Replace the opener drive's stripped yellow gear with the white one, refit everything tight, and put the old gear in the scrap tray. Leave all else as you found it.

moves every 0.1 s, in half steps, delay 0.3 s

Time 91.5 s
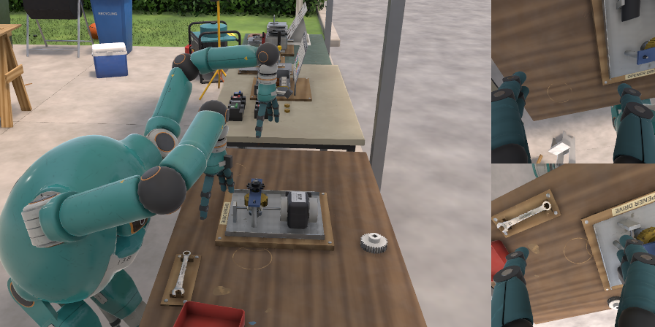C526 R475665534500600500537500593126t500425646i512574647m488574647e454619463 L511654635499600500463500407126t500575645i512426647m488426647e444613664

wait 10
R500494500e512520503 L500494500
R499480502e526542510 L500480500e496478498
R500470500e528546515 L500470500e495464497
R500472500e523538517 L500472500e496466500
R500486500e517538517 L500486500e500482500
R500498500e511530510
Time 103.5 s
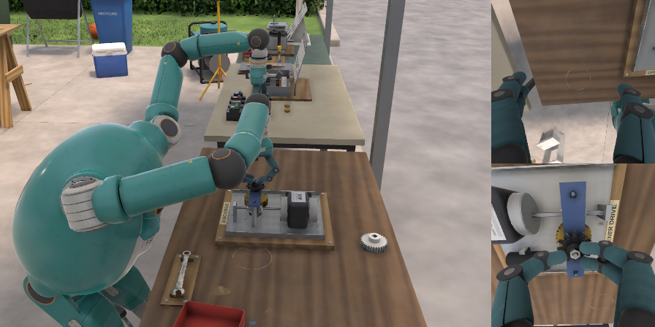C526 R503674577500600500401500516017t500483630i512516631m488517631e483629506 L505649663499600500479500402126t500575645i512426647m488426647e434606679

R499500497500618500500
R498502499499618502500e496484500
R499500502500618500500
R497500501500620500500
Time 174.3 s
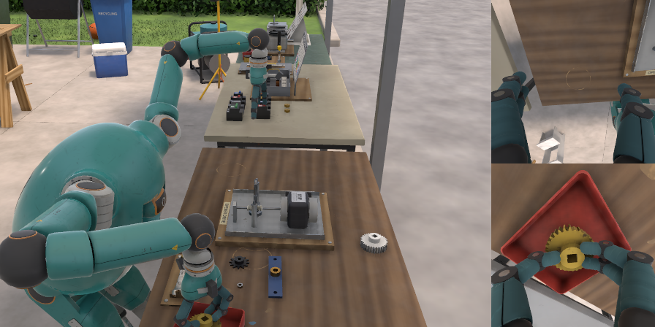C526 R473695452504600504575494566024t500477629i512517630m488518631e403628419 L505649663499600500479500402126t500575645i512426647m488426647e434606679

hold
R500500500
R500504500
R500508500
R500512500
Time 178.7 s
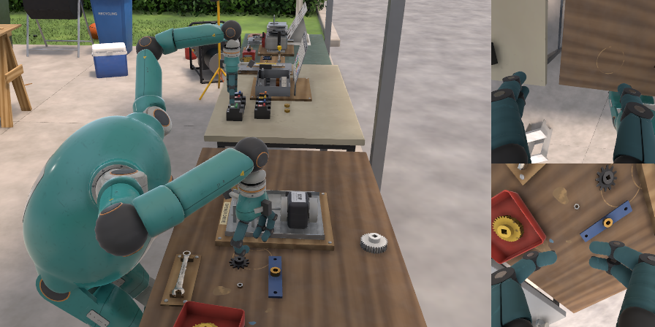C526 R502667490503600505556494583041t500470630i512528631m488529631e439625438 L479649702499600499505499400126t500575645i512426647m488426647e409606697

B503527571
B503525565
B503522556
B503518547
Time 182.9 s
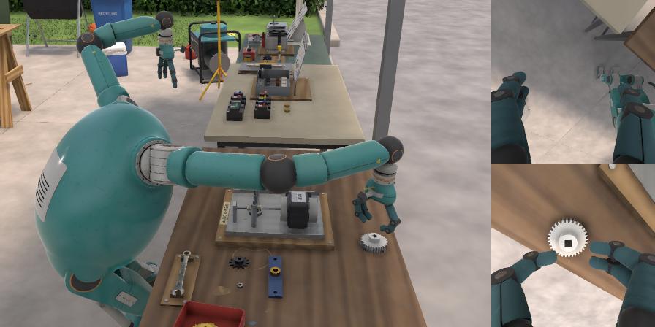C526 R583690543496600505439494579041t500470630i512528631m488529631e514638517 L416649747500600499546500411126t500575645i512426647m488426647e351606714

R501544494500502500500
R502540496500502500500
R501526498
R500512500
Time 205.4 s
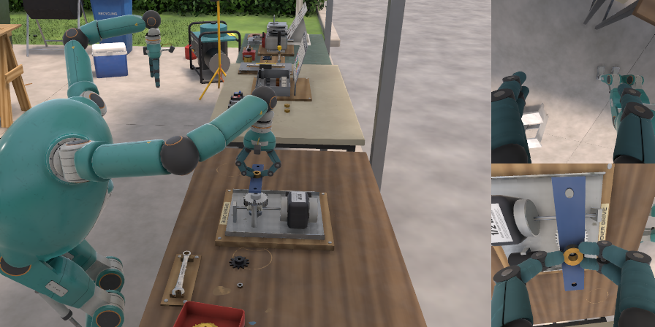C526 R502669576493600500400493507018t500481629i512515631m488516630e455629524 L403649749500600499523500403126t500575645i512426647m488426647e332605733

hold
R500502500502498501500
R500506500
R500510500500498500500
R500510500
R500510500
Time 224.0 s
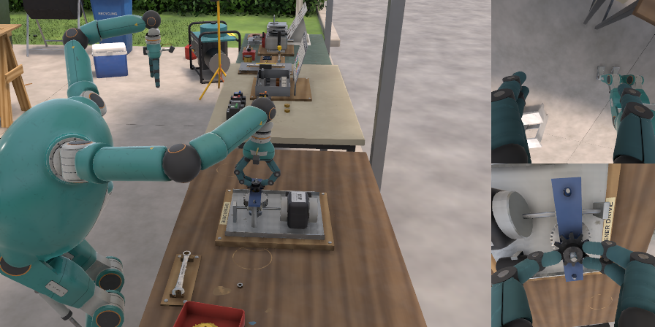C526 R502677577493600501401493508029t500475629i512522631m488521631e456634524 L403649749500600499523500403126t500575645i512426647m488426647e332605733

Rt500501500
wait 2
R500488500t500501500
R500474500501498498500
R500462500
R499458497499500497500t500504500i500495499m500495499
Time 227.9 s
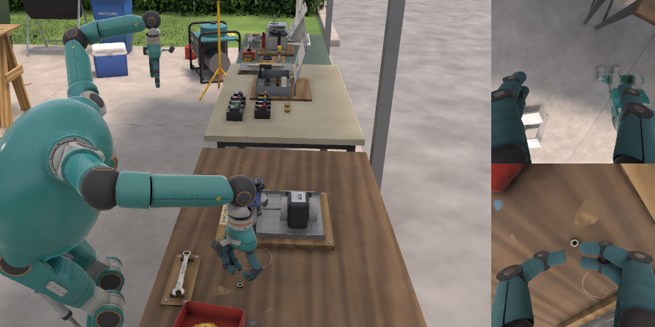C526 R492698497500600500431500573016t500483629i512516631m488516631e418631486 L403649749500600499523500403126t500575645i512426647m488426647e332605733

R500510500
hold
hold
R500500500t500504500i500496500m500496500
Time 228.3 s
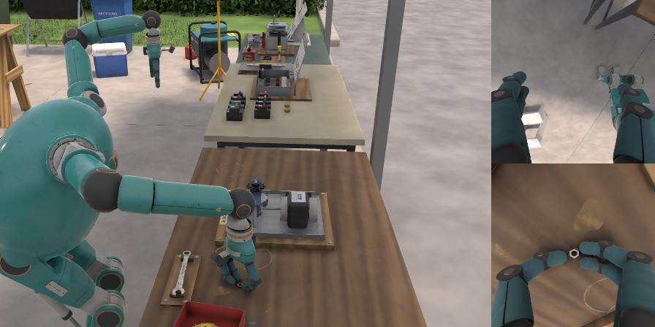C526 R491705497500600500432500573016t500483629i512516631m488516631e419632486 L403649749499600499523500403126t500575645i512426647m488426647e332605733

Rt500505500i500495500m500495500
Rt500505500i500495500m500495500
Rt500504500i500495500m500495500
Rt500503500i500495500m500495500
Rt500503500i500495500m500495500
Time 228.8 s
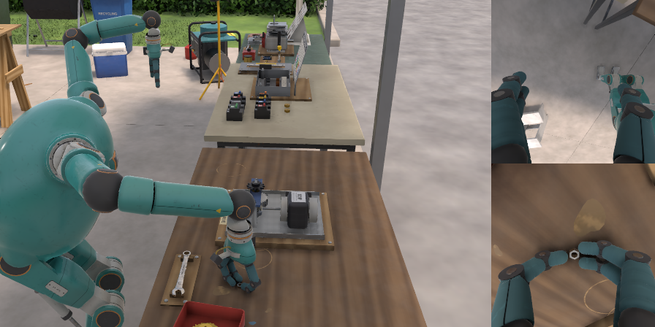C526 R491706497500600500432500573011t500485629i512514631m488514631e419632486 L403649749500600499523500403126t500575645i512426647m488426647e332605733

Rt500504500i500495500m500495500
Rt500500499i500499499m500499499
Rt500502498i500498498m500498498
Rt500504496i500496496m500496496
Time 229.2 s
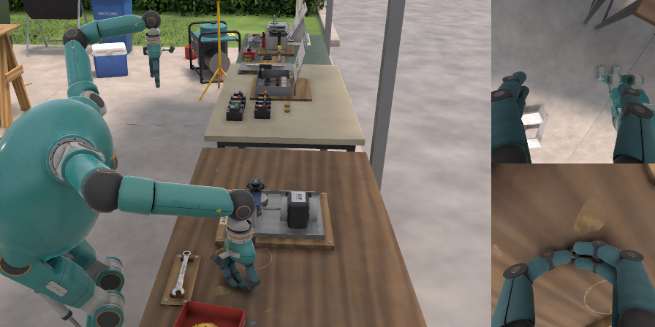C526 R491706497500600500432500573002t500489630i512508631m488509631e419632486 L403649749500600499523500403126t500575645i512426647m488426647e332605733

hold
Rt500505497i500495497
hold
hold
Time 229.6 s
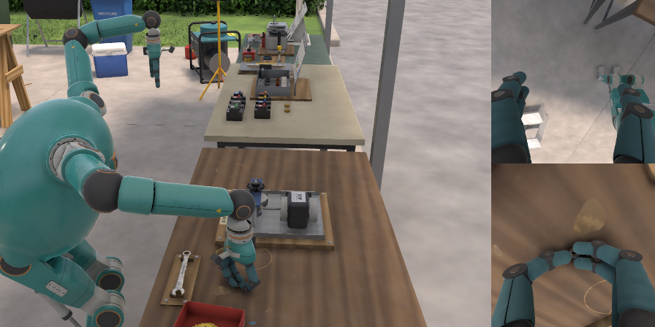C526 R491706497500600500432500573002t500489629i512508631m488508631e419632486 L403649749499600499523500403126t500575645i512426647m488426647e332605733

R500492500
R500480500
R500462500500496500500
R502444501500490500500
R502424501500482500500
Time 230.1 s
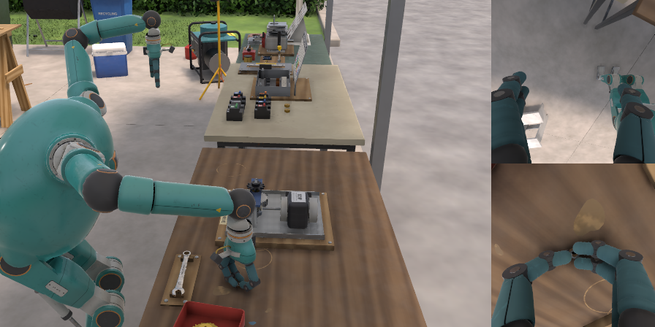C526 R491705497500600500432500573002t500489629i512508631m488508631e419632486 L403649749499600499523500403126t500575645i512426647m488426647e332605733

R500410500500474500500
R501406507500468500500
R503410517502464501500
R506426534502464501500
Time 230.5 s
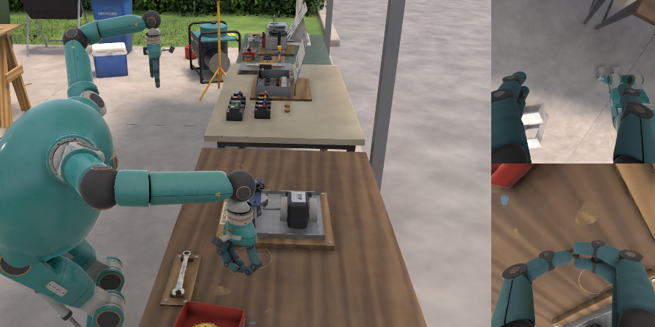C526 R491691497500600500425500566002t500489629i512508631m488508631e418630486 L403649749499600499523500403126t500575645i512426647m488426647e332605733

R508442550499462502500e524494516
R510462569499462502500
R514478584500462500500
R514494593500462500500
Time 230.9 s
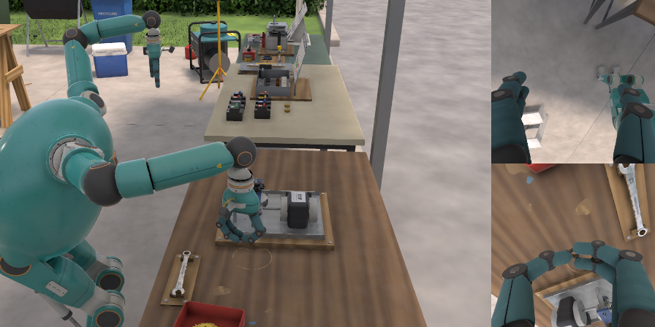C526 R492673503500600501410500544002t500489629i512508631m488508631e419629487 L403649749499600499523500403126t500575645i512426647m488426647e332605733

R513498595500464500500
R513500595500466500500
R515500595502464501500
R515500595502464501500
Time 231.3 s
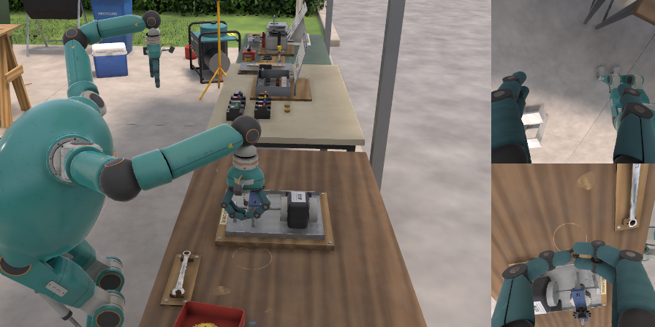C526 R495669521500600500401500516002t500489629i512508631m488508631e427629491 L403649749499600499523500403126t500575645i512426647m488426647e332605733

R513502595500464500500e546500544
R513500595501464498500
R515500595503464499500
R513502595502466501500
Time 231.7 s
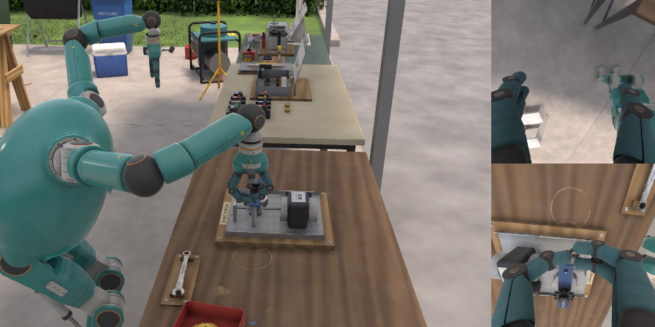C526 R498669542499600500401499489002t500489629i512508631m488508631e438630499 L404649749499600499523500403126t500575645i512426647m488426647e332605733

R513502595500466500500
R514502584500468500500
R511502571500472500500e529500551
R508504550501482498500e519498535
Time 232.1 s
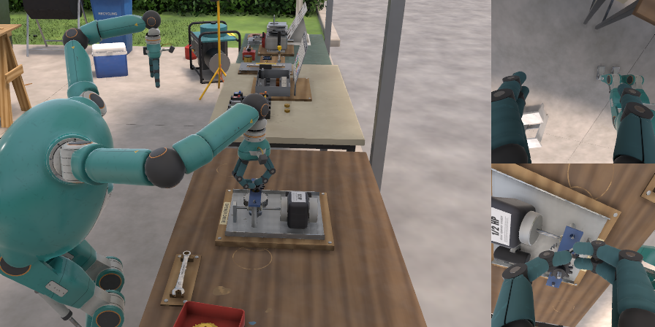C526 R500669563499600500407500463002t500489629i512508631m488508631e448631511 L403649749499600499523500403126t500575645i512426647m488426647e332606733

R504504529501490498500e510498520
R501504512
R500502504502498501500
hold
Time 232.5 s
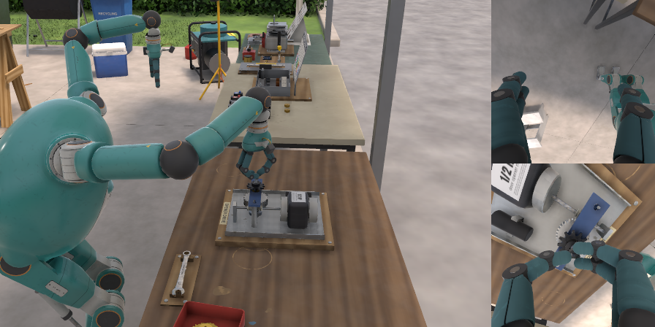C526 R503669576500600500415500447002t500489629i512508631m488508631e455631522 L403649749499600499523500403126t500575645i512426647m488426647e332605733

R500500500500500500500
R499500497
R499504497498500499500
R497508496
R498512499
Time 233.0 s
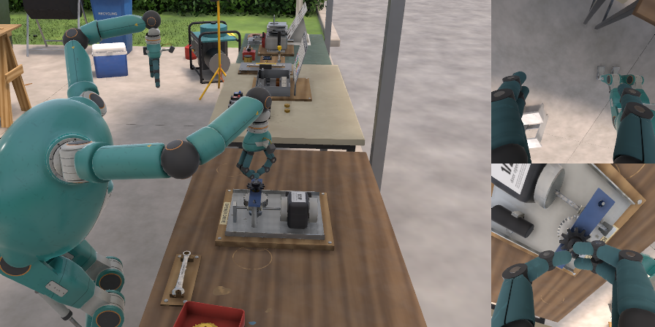C526 R503670577500600501416500446002t500489629i512508631m488508631e455631523 L403649749499600499523500403126t500575645i512426647m488426647e332606733

R498512499
R500512500
R501510498
R500500500
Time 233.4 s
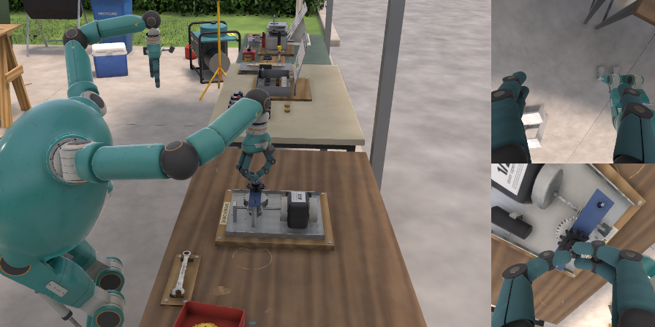C526 R502671577500600500416500446002t500489629i512508631m488508631e455632522 L403649749500600499523500403126t500575645i512426647m488426647e332606733

hold
hold
hold
hold
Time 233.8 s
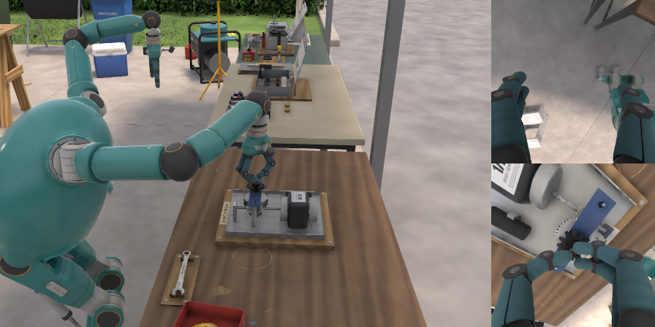C526 R502673577500600500416500446002t500489629i512508631m488508630e455633522 L403649749500600499523500403126t500575645i512426647m488426647e332606733

hold
R502500501500548500500
R502500501500598500500
R503500499500616500500e501494503
R503500499500616500500
R500500500498618499500
R500500500500618500500t500504499i500494497m500495498e498494499
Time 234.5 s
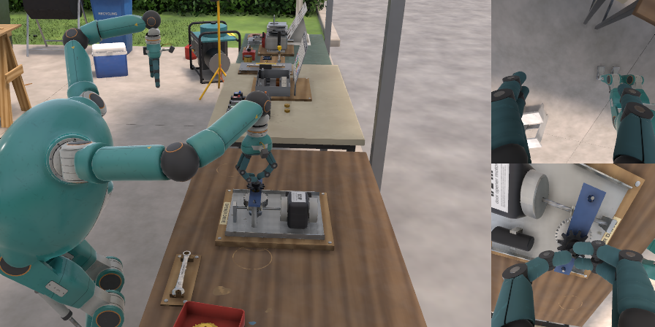C526 R502673577500600500402500478002t500489629i512508631m488508630e455633522 L403649749500600499523500403126t500575645i512426647m488426647e332606733

R500500500500616500500
R500500500500616500500e496490498
R500502500500618500500
R500502500500618500500
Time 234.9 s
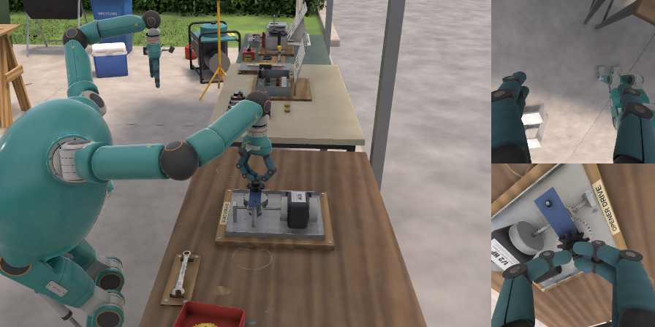C526 R502673576500600500421500561002t500489629i512508631m488509630e454631522 L403649749499600499523500403126t500575645i512426647m488426647e332605733

R499502502500618500500
R499502502500618500500e496490498
R499502502500616500500
R499502502500616500500
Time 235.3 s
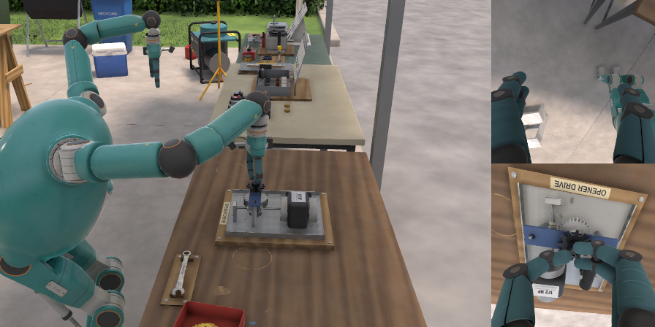C526 R502673576500600500496500600002t500489630i512508631m488508631e454630521 L403649749500600499523500403126t500575645i512426647m488426647e332606733

R499502502500618500500
R501502503500618500500e497490501
R501502503500618500500
R501502503500618500500
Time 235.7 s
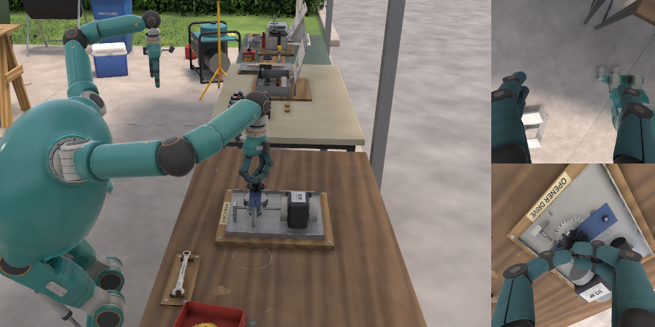C526 R502673577500600500574500567002t500489630i512508631m488508631e453629521 L403649749500600499523500403126t500575645i512426647m488426647e332606733

R501502503500616500500e497490501
R501502503500618500500
R501502503500618500500
R503502504500618500500
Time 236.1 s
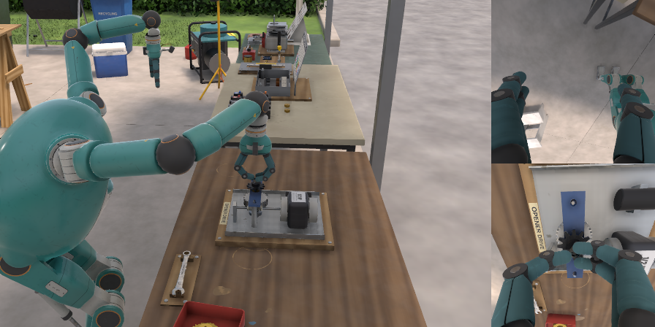C526 R502673577500600500599500485002t500489630i512508631m488508631e453627521 L403649749500600499523500403126t500575645i512426647m488426647e332606733

R503502504498618499500e496488503
R504502502498616499500t500503498i500496497m500496498
R504502502500616500500t500501499i500499499m500499499
R504502502500610500500t500499500i500501500m500501500
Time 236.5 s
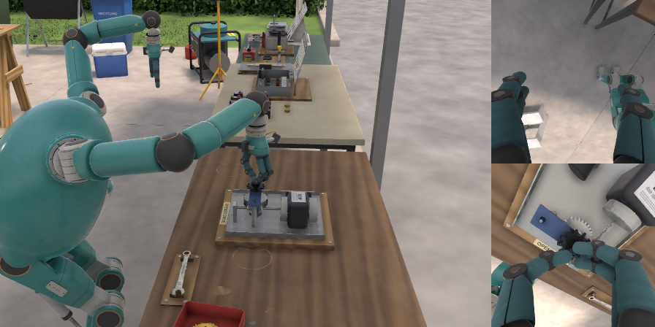C526 R502673577500600500551500414002t500489630i512508631m488508631e453626522 L403649749500600499523500403126t500575645i512426647m488426647e332606733

R502502501500570500500t500497500i500502500m500502500
Rt500496500i500504500m500503500
R502500501500504500500t500495500i500505500m500504500
Rt500496500i500508500m500506500
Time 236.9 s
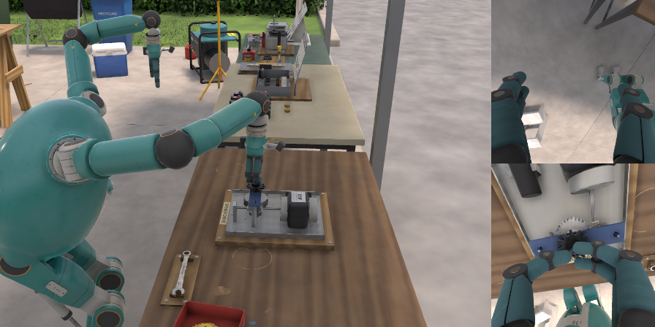C526 R502673577500600500469500405002t500489629i512508631m488509631e453624522 L403649749500600499523500403126t500575645i512426647m488426647e332606733

Ri500505500
hold
R498500499500478500500
R498500499500434500500e500498500
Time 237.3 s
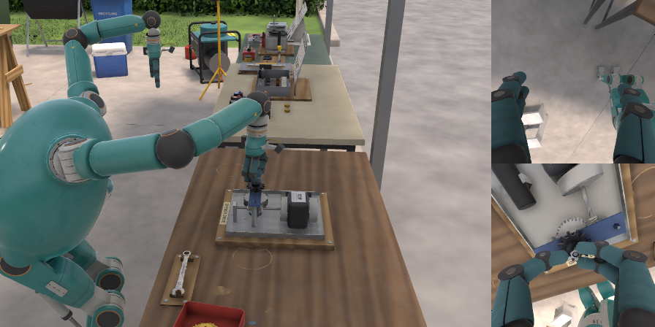C526 R502673577500600500458500409012t500484630i512513631m488513631e453624523 L403649749499600499523500403126t500575645i512426647m488426647e332606733

R498502499500402500500
R497500501500392500500
R498502499500390500500
R498502499500388500500e501504498
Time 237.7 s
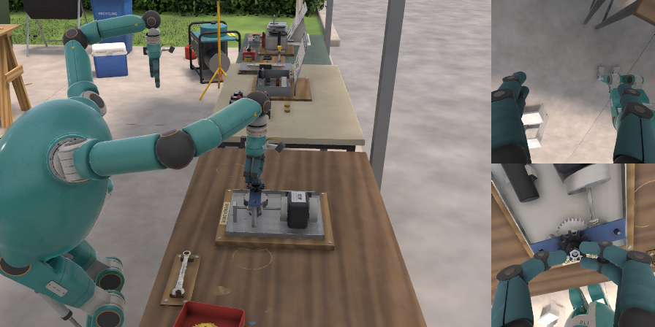C526 R502673577500600500480500402016t500483630i512516631m488516631e453624522 L403649749500600499523500403126t500575645i512426647m488426647e332606733

R499502497500388500500
R498500499502388501500
R499502497502390501500
R501502498500390500500e499504497
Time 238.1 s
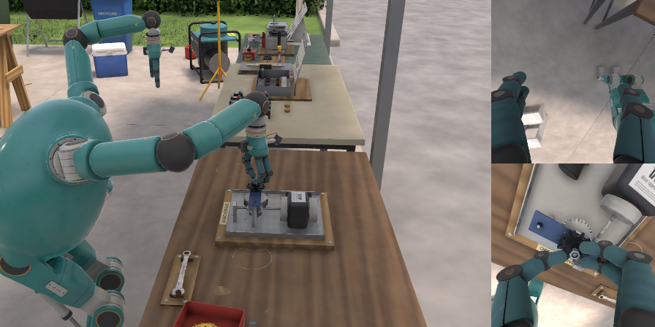C526 R502673577501600500558499418016t500483630i512516631m488516631e453626522 L404649749499600499523500403126t500575645i512426647m488426647e332606733

R501502498500388500500
R500500500500390500500
R501502498500388500500
R501500498500388500500e502504501
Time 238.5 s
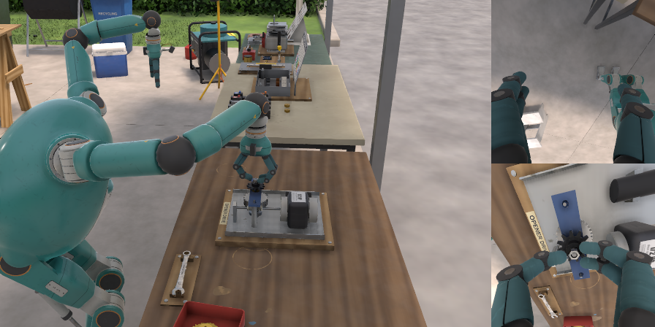C526 R502674577500600501599500488016t500483630i512516631m488516631e453627521 L404649749499600499523500403126t500575645i512426647m488426647e332606733

R501502498500390500500
R502500501500388500500
R503502499500388500500e505506504
R503502499500390500500
